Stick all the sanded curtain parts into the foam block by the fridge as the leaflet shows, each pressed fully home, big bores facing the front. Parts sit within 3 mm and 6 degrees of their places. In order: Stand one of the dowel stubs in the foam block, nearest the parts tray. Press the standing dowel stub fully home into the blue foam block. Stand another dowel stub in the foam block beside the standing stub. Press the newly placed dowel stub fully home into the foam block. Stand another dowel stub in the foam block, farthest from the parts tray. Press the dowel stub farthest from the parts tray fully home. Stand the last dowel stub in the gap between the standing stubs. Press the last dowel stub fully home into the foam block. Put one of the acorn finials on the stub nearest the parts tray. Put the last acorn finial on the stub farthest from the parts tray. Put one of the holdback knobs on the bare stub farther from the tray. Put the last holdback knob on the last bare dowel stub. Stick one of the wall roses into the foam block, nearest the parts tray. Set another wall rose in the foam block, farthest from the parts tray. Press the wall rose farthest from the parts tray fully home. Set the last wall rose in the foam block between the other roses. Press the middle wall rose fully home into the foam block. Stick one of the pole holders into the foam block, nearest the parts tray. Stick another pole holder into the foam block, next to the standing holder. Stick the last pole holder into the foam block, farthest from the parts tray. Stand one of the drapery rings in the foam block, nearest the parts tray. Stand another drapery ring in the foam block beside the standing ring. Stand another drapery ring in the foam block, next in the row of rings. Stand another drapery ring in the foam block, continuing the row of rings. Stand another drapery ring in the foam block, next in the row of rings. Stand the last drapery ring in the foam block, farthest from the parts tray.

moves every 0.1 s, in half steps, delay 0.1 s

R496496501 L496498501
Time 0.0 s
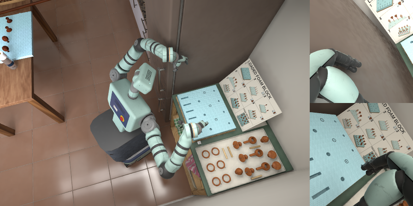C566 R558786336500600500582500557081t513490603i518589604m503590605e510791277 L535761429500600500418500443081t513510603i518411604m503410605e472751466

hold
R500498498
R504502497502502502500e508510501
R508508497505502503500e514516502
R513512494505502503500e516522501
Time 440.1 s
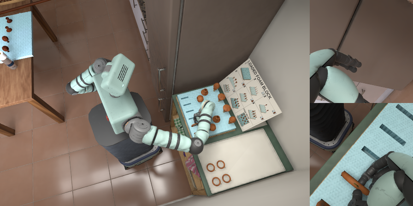C566 R564831356496572431475566571003t514526590i516548591m506537556e548767306 L415883465503594533408516464081t513510603i518411604m503410605e353792410

Rt500496500i499507500m500500504
Rt500499500m500500505
Ri499503500
Rm500500503
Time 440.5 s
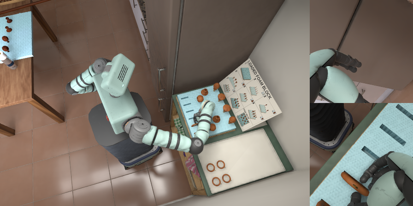C566 R564831356496572431475566571010t514523590i515555591m506536560e548767306 L415883465503594533408516464081t513510603i518411604m503410605e353792410

hold
hold
R498488509
R498474515
R500456515502494499500
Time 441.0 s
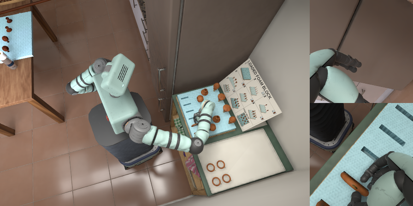C566 R564830357496572431475566571010t514523590i514556591m506536562e548767306 L415883465503594533408516464081t513510603i518411604m503410605e353792410

R502442506506484500500
R505446480511466501500
R510456452515452502500
R512470441516446504500
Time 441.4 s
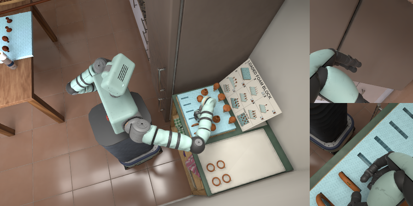C566 R565820357505576435464562570010t514523590i514556591m506536562e549760304 L415883465503594533408516464081t513510603i518411604m503410605e353792410

R513480441516444504500
R514484441516446506500
R513488441515446509500
R516492442513444511500
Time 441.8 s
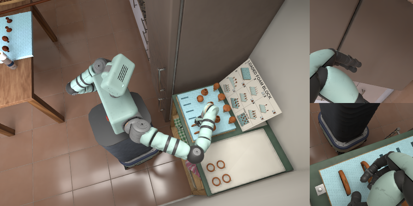C566 R569815345527584452436552556010t514523590i514556591m506536562e544754291 L415883465503594533408516464081t513510603i518411604m503410605e353792410

R516494442511444512500
R516496442510444514500
R516496442508444514500
R518496442508444514500
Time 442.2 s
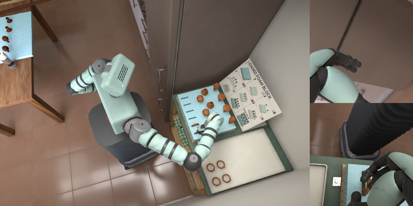C566 R573815332535590475413541527010t514523590i514556591m506536562e540749282 L415883465503594533408516464081t513510603i518411604m503410605e353792410

R518496444506444515500
R519496445505444517500
R518498444503444518500
R519500445500444516500
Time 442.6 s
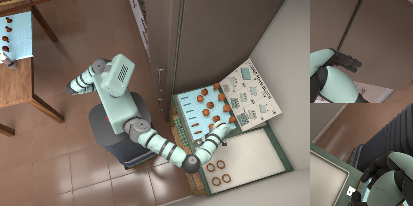C566 R577815320529596495405528489010t514523590i514556591m506536562e538746280 L415883465503594533408516464081t513510603i518411604m503410605e353792410

R519504445498444515500
R519512445496444516500
R519520447494444516500
R519532447491444515500
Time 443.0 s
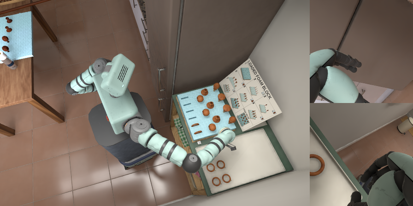C566 R581817307516599505415516450010t514523590i514556591m506536562e538744281 L415883465503594533408516464081t513510603i518411604m503410605e353792410

R520546449489444515500
R518568456491452513500
R514582465492460508500
R507576480493474504500
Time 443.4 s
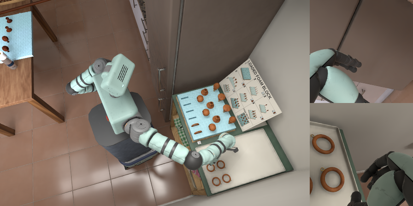C566 R585828296502600503441504420010t514523590i514556591m506536562e541749285 L415883465503594533408516464081t513510603i518411604m503410605e353792410

R502558491496488499500
R498532499
hold
hold
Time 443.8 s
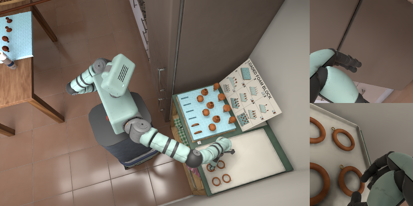C566 R586841293500600500451500413010t514523590i514556591m506536562e543756288 L415883465503594533408516464081t513510603i518411604m503410605e353792410

hold
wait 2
R501496502
hold
hold
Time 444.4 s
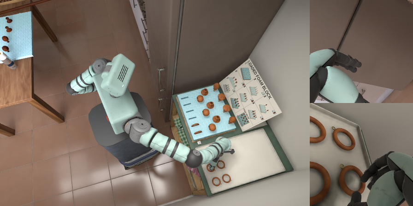C566 R586841293500600500451500413010t514523590i514556591m506536562e543756288 L415883465503594533408516464081t513510603i518411604m503410605e353792410

hold
R500512500
R500528500501498502500
R499530502
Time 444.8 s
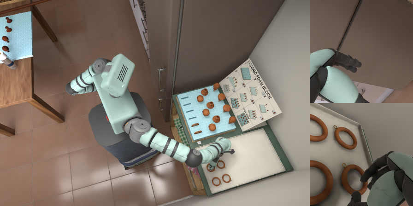C566 R587844293500600500451500413010t514523590i514556591m506536562e543757288 L415883465503594533408516464081t513510603i518411604m503410605e353792410

R498522501
R498510501
hold
hold
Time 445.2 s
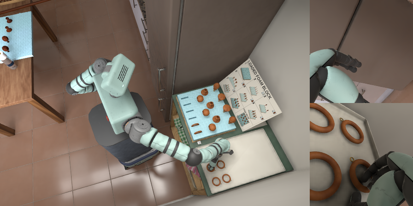C566 R587848293499600500452500413010t514523590i514556591m506536562e544761290 L415883465503594533408516464081t513510603i518411604m503410605e353792410

R498498501
Ri500500501
R498500501
R498502501
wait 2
Rt500505500i500496501
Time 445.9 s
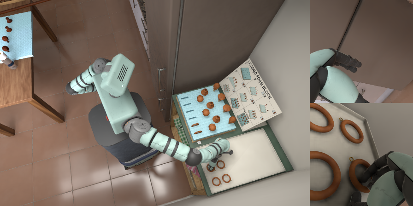C566 R586848293500600500452500412010t514523590i515555591m506536562e543761290 L415883465503594533408516464081t513510603i518411604m503410605e353792410

hold
Ri500496501
Ri500496501
Ri500496501
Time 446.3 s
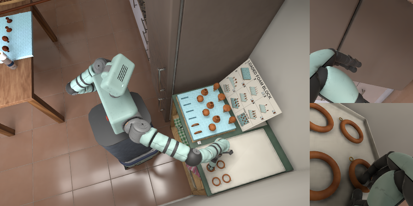C566 R586848293500600500452500413003t514528590i515551591m506536562e543761290 L415883465503594533408516464081t513510603i518411604m503410605e353792410

Rt500501500i500496501
Rt500503500i500496501
R501502502500500500500t500499500i500500501
Rt500502499i500499499m500500499
Rt501502499m500500497
R501498502t501503499i501497499
